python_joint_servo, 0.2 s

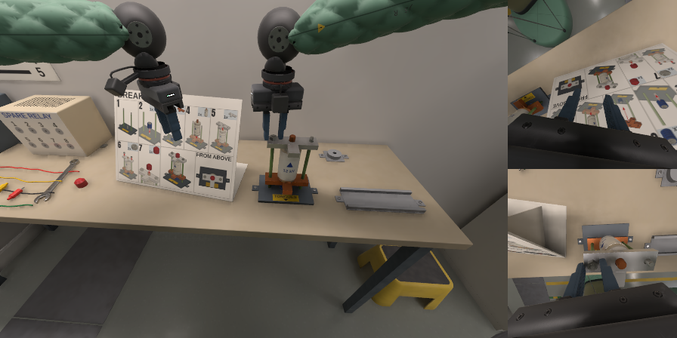R joints 135 39 -117 125 -61 75 73, 572 -98 207, 0 0 -100, 3 -100 0, 27. L joints 122 49 -103 124 113 -88 23, 597 164 213, 0 0 -100, 76 65 0, 42. Torso joints 485. Camera 145 -7 454, 76 -7 -64, -9 -100 0
right.servo_j([2.349, 0.680, -2.045, 2.188, -1.056, 1.307, 1.267])
right.gripper.move(0.027)
left.servo_j([2.125, 0.858, -1.802, 2.160, 1.968, -1.534, 0.397])
left.gripper.move(0.042)
torso.move(0.485)

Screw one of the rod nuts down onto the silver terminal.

right.servo_j([2.282, 0.705, -1.968, 2.188, -1.090, 1.360, 0.797])
